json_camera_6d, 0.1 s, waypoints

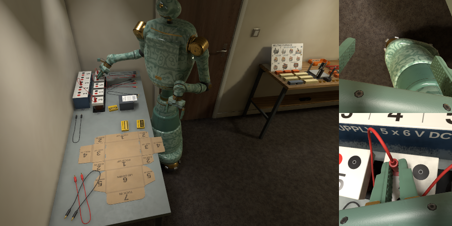R -637 -319 1790, -64 76 12, -54 -56 63, 11. L 32 8 1432, -17 85 49, -84 -38 37, 110. Base. Camera 1036, 6 -77 -64
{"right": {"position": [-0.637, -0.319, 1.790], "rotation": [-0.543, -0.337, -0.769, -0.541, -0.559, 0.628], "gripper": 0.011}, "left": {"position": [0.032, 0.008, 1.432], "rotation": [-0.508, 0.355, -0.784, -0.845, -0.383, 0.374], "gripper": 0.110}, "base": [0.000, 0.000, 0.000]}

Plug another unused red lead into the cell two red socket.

{"right": {"position": [-0.638, -0.310, 1.797], "rotation": [-0.558, -0.323, -0.765, -0.543, -0.555, 0.630], "gripper": 0.000}, "left": {"position": [0.030, 0.008, 1.432], "rotation": [-0.509, 0.357, -0.783, -0.845, -0.382, 0.375], "gripper": 0.110}, "base": [0.000, 0.000, 0.001]}
